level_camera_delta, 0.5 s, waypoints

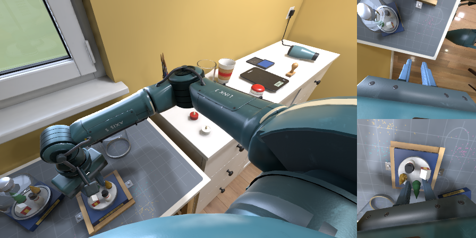R -242 475 206, -1 100 1, -52 0 -86, 30. L -396 333 12, 0 100 0, 64 0 -77, 26. Base. Camera 530, 0 69 72, 100 0 0

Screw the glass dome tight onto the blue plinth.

R501439519500500500535 L500501500500501500500 B499500500
